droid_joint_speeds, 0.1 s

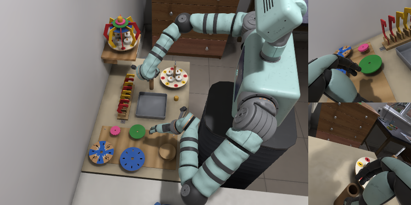R joints 83 26 -102 73 122 -120 -130, 484 -171 98, 22 -12 -97, -48 -88 0, 37, tips 13 14 104, 18 64 105, 3 63 105. L joints 29 50 -69 132 27 -102 146, 359 139 91, 20 -29 -94, -91 -41 -7, 72, tips 13 3 105, 18 -82 106, 4 -82 106. Torso joints 315. Base. Camera 243 674 1082, 15 -56 -81, -97 -25 0

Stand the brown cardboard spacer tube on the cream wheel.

[-0.10, -0.07, 0.00, -0.11, -0.11, 0.06, -0.05, 0.64, 0.000, 0.009, 0.000, 0.000, -0.010, 0.000, 0.000, -0.015, 0.000, 0.00, 0.00, 0.00, 0.00, 0.00, 0.00, 0.00, 0.11, 0.000, 0.000, 0.000, 0.000, 0.000, 0.000, 0.000, 0.000, 0.000, 0.000, 0.000, 0.000, 0.00]
